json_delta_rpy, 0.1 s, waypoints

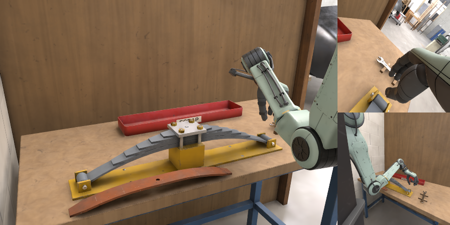R 371 -408 119, -3 -10 -99, -28 -96 10, 30, tips 19 31 149, 30 81 150, 8 81 150, -14 49 80. Base. Camera 85 653 516, 53 -77 -35, -82 -57 0

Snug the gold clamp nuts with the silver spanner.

{"arm": {"position": {"x": -29.2, "y": -52.5, "z": -20.2}, "rotation": {"roll": 0.7, "pitch": -0.1, "yaw": -7.5}, "thumb": {"thumb_x": 0.0, "thumb_y": 0.5, "thumb_z": -0.3}, "index": {"index_x": 0.0, "index_y": -0.7, "index_z": -0.4}, "middle": {"middle_x": 0.0, "middle_y": -0.1, "middle_z": 0.0}, "ring": {"ring_x": 0.1, "ring_y": -0.3, "ring_z": 0.8}}, "base": {"forward": -0.2, "left": 0.0, "turn_left": 0.0}}
